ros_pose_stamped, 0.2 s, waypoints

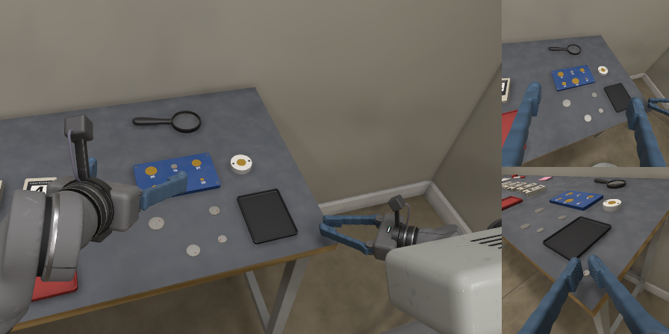R 459 -170 42, 68 64 -37, 69 -73 0, 9. L 452 235 344, 71 -42 -56, -48 -87 5, 124. Camera -3 270 854, 61 -30 -73, -34 -93 10
right_pose: {position: {x: 0.4595, y: -0.1698, z: 0.0424}, orientation: {x: -0.770, y: -0.305, z: -0.521, w: 0.207}}
right_gripper: {position: 0.0091}
left_pose: {position: {x: 0.4521, y: 0.2346, z: 0.3440}, orientation: {x: 0.858, y: -0.211, z: 0.448, w: 0.137}}
left_gripper: {position: 0.1240}

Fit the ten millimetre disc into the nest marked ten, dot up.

right_pose: {position: {x: 0.5212, y: -0.1112, z: 0.0685}, orientation: {x: -0.770, y: -0.306, z: -0.521, w: 0.207}}
right_gripper: {position: 0.0087}
left_pose: {position: {x: 0.4523, y: 0.2346, z: 0.3440}, orientation: {x: 0.858, y: -0.211, z: 0.448, w: 0.137}}
